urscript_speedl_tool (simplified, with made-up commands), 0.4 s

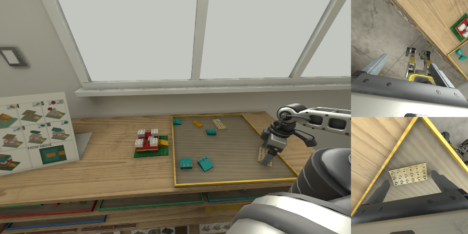R 399 429 335, 0 100 0, -56 0 -83, 110. L -347 62 41, 0 100 0, 84 0 54, 110. Base. Head -33 35. Camera 459, 0 57 82, 100 0 0

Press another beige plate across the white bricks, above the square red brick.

right: speedl(in_tool([-0.001, 0.000, 0.022, 0.00, 0.00, 0.00]), a=5)
right: rq_move(0)
left: speedl(in_tool([0.000, 0.000, 0.000, 0.00, 0.00, 0.00]), a=5)
left: rq_move(0)
set_base([0.000, 0.000, 0.000])
set_head([0.00, 0.00])
